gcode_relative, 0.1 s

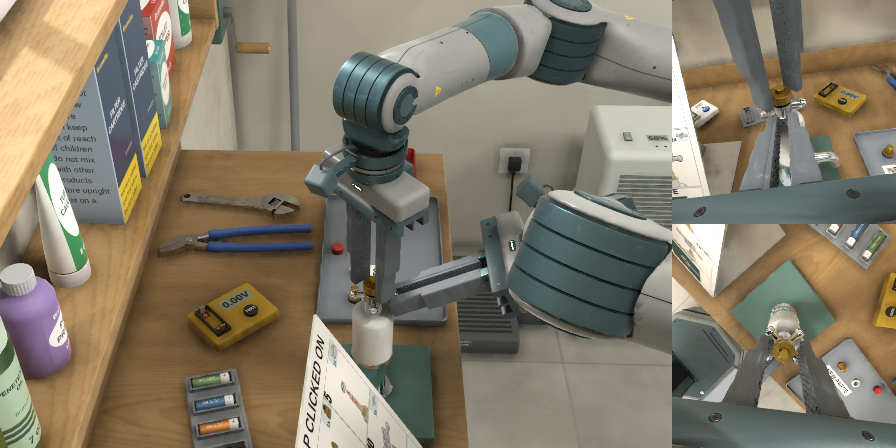R 677 63 1048, 0 -1 -100, 77 -64 0, 34. L 645 56 1018, 89 16 -42, 18 -98 0, 10. Base. Camera 554 853 1775, 16 -76 -62, -98 -20 -1

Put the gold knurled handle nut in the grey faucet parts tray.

T1 G91 G1 X-0.1 Y-0.1 Z1.0 A0.1 B-0.5 C-8.5 S33.7
T2 G91 G1 X0.0 Y0.0 Z0.0 A0.0 B0.0 C0.0 S0.0
